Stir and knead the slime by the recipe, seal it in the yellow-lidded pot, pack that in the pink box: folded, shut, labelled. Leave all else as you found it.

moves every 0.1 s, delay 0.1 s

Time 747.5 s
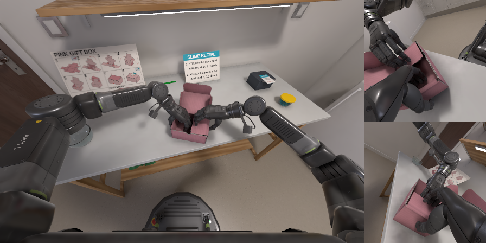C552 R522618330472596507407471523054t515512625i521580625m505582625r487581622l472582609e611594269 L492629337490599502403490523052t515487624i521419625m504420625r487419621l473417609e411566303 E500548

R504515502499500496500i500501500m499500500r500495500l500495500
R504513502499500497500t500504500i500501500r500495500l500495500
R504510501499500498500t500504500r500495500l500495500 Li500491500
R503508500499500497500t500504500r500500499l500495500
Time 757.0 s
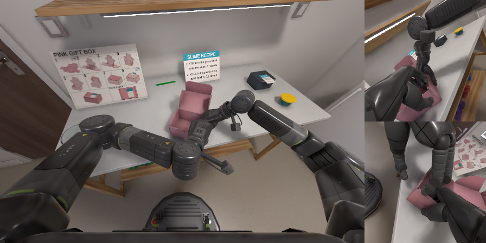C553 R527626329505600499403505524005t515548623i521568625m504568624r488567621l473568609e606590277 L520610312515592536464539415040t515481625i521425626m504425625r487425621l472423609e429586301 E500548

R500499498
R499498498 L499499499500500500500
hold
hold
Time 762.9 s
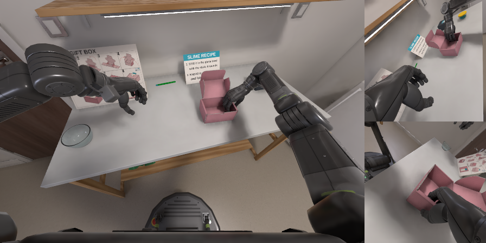C552 R567626367505600501403505477007t515545623i521567625m504566625r487564621l473565609e584572300 L457578324504600508451509414040t515481625i521426625m504425625r487425621l472423609e372552270 E500548

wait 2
Rt500503499i500498500r500499500
Rt500501500i500499500
Rt500499500i500501500m500501500r500501500l500501500
Rt500499500i500501500m500502500r500502500l500502500
Rt500498500i500502500m500503500r500503500l500503500
Rt500497500i500503500m500503500r500503500l500503500
Rt500491500i500507500m500506500r500506500l500506500
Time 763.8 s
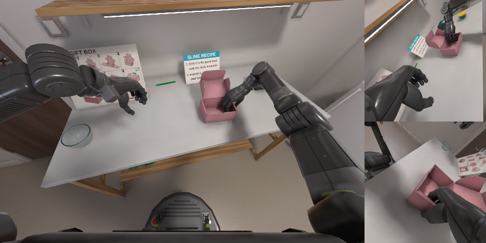C552 R567626367505600501403505477012t515542624i521569625m504569625r487567621l473568609e584572300 L457578324504600508451509414040t515481625i521426625m504425625r487425621l472423609e372552270 E500548

Rt500479500i500511500m500511500r500510500l500511500
Ri500508500m500509500r500508500l500508500
Rt500486500i500504500m500504500r500503500l500503500
Ri500499500m500498500r501499500
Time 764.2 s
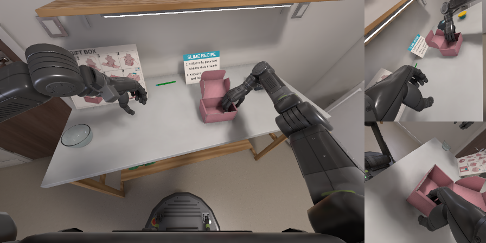C552 R567626367505600501403505477041t515523624i521579625m504579625r487576622l473577609e584572300 L457578324504600508451509414040t515481625i521426625m504425625r487425621l472423609e372552270 E500548

Ri500497500m500496500
Rt500499500i500496500m500496500
Ri500496500m500497500
hold
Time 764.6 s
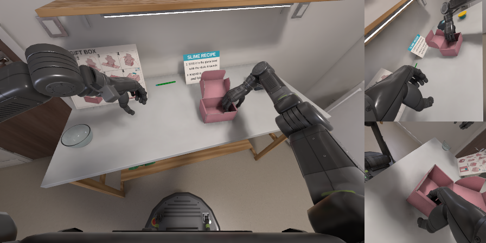C552 R567626367505600501403505477039t515521624i521575625m504574625r488574622l473576609e584572300 L457578324504600508451509414040t515481625i521426625m504425625r487425621l472423609e372552270 E500548

hold
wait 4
R501495499
R501481497
R501466494
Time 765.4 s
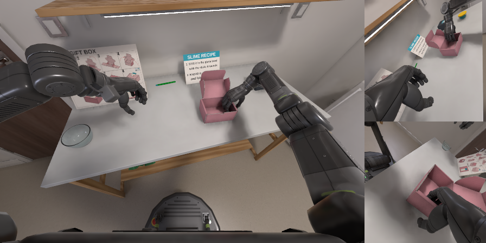C553 R567625367505600501403505477038t515521624i521574625m504574625r488574622l473576609e586572300 L457578324504600508451509414040t515481625i521426625m504425625r487425621l472423609e372552270 E500548

R501459492
R503459493500501500500
R509462494500506501500
R518466495500514503500e524490489
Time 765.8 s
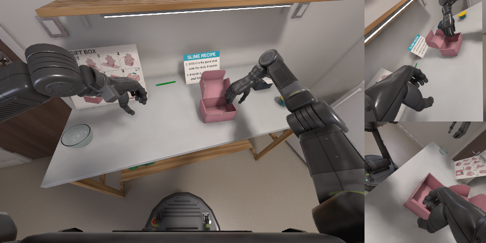C552 R568609365505600501403506478038t515521624i521574625m504574625r488574622l473576609e592568298 L457578324504600508451509414040t515481625i521426625m504425625r487425621l472423609e371552270 E500548

R529472496500522505500
R538475497501528506500
R540477497501531506500
R537479497501529505500
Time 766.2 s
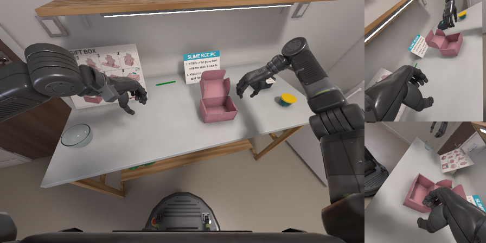C553 R578599364500600501400500506038t515521624i521574625m504574625r488574622l473576609e603566291 L457578324504600508451509414040t515481625i521426625m504425625r487425621l472423609e372552270 E500548

R522487498500518503500
R507495499
hold
hold
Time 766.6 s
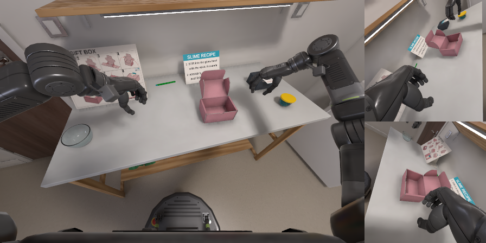C552 R588593363495600502406495533038t515521624i521574625m504574625r488574622l473576609e610566285 L457578324504600508451509414040t515481625i521426625m504425625r487425621l472423609e371552270 E500548

hold
hold
hold
hold
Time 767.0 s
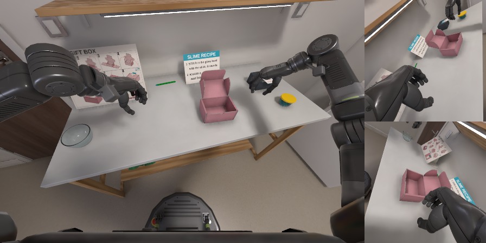C553 R588593363496600502406495533038t515521624i521574625m504574625r488574622l473576609e610566284 L457578324504600508451509414040t515481625i521426625m504425625r487425621l472423609e371552270 E500548

hold
B500497501
B501490503
B502480505
L503499499 B503470507
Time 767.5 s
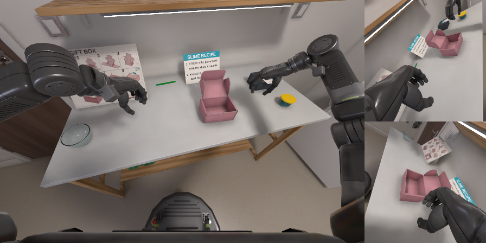C552 R588593363496600502406496533038t515521624i521574625m504574625r488574622l473576609e613566285 L457578324505600508451509414040t515481625i521426625m504425625r487425621l472423609e374552270 E500548

B503461509
B504452512
B505445514
B506440515
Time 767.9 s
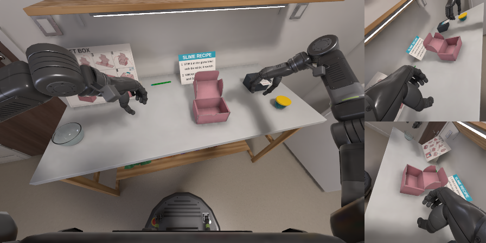C552 R588593363496600502406495533038t515521624i521574625m504574625r488574622l473576609e613566285 L457578324504600508451509414040t515481625i521426625m504425625r487425621l472423609e375552270 E500548

R501499499 B506437515
B506436516
B507434517
B507436516
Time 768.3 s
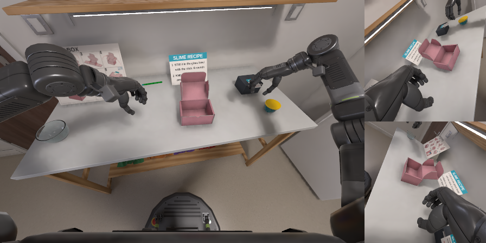C553 R588593363496600502406495533038t515521624i521574625m504574625r488574622l473576609e613566286 L457578324504600508451509414040t515481625i521426625m504425625r487425621l472423609e374552270 E500548

B506439515
B505444514
B505450513
B504458510
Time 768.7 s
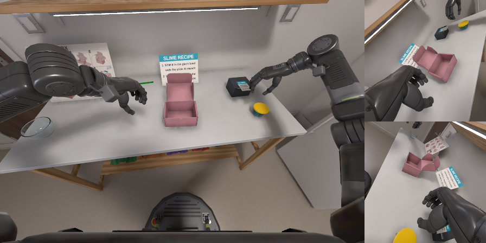C553 R588593363495600502406495533038t515521624i521574625m504574625r488574622l473576609e611566285 L457578324504600508451509414040t515481625i521426625m504425625r487425621l472423609e373552270 E500548

B503466508
B502475506
B501486504
hold
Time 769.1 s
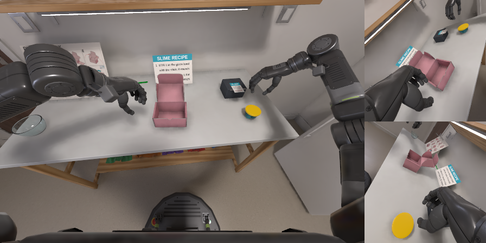C553 R587593363495600502406495533038t515521624i521574625m504574625r488574622l473576609e609566284 L456578324504600508451509414040t515481625i521426625m504425625r487425621l472423609e370552270 E500548

hold
hold
hold
hold
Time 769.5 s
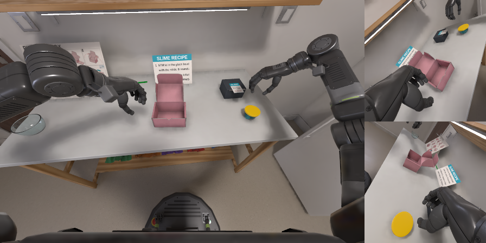C552 R588593363496600502406496533038t515521624i521574625m504574625r488574622l473576609e610566284 L457578324504600508451509414040t515481625i521426625m504425625r487425621l472423609e372552270 E500548

hold
hold
hold
hold
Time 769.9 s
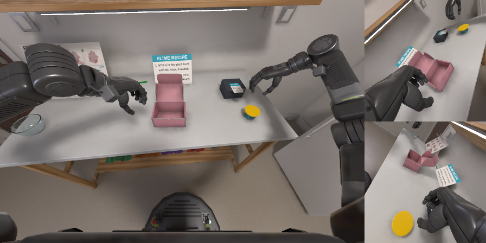C553 R588593363496600502406495533038t515521624i521574625m504574625r488574622l473576609e610566284 L457578324504600508451509414040t515481625i521426625m504425625r487425621l472423609e371552270 E500548

E494497
E485492
E481490
hold
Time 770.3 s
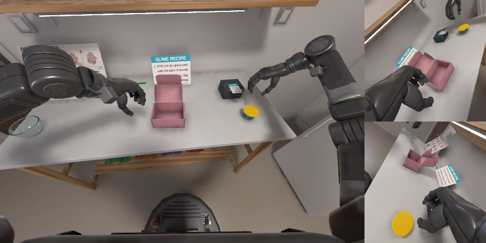C552 R584594366496600502405495530038t515521624i521574625m504574625r488574622l473576609e608567288 L454579322504600508453509412040t515481625i521426625m504425625r487425621l472423609e370552266 E498547

hold
hold
hold
hold
hold
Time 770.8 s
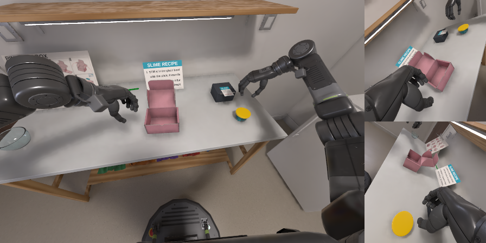C550 R578594369496600501404495526038t515521624i521574625m504574625r488574622l473576609e606567292 L450579320504600508457509410040t515481625i521426625m504425625r487425621l472423609e369553261 E496545

hold
Rt500499501m500500501
Rt500494502i500507502m500503502r500496499
Rt500483502i501515502m500513502r500480489l502489498
Rt500474500i502526500m501524501r502467468l505471486
Rt500474497i502525497m502528499r502472455l506463464
Rt500482497m502521498r502487458l503476457
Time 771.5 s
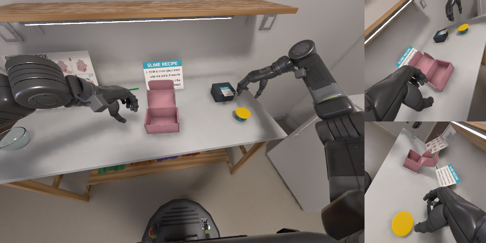C550 R578594369496600501404495526086t515496625i523599626m505596627r489542591l477547595e606567292 L450579320504600508457509410040t515481625i521426625m504425625r487425621l472423609e369553261 E496545

Ri501507498r501497479l501491467
Rl500500487
Rr500500496l501500495
Rl501501497
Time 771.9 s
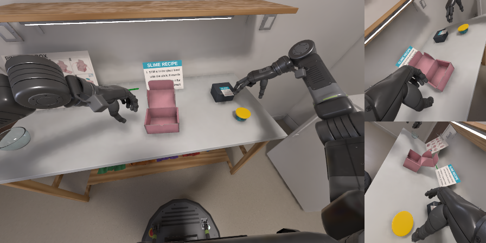C550 R578594369496600501404495526096t515488623i524606624m506607625r490540570l479538563e606567292 L450579320504600508457509410040t515481625i521426625m504425625r487425621l472423609e369553261 E496545

Rr500500498l501500498
Rr500500499l500500499
R503509496500505499500l500500499 L493504503498496495500
R509527490499515497500 L481513509496489487500
